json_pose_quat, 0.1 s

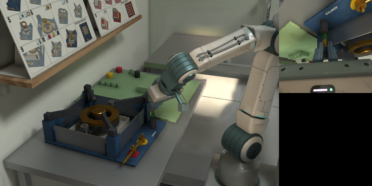R 356 121 96, 49 -33 -81, 57 82 1, 10. Base. Camera 57 1060 623, 31 -85 -43, -94 -34 -1
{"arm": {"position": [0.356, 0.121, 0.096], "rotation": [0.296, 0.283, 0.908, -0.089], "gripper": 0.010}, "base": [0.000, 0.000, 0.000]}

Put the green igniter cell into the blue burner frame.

{"arm": {"position": [0.356, 0.121, 0.080], "rotation": [0.296, 0.282, 0.908, -0.088], "gripper": 0.000}}
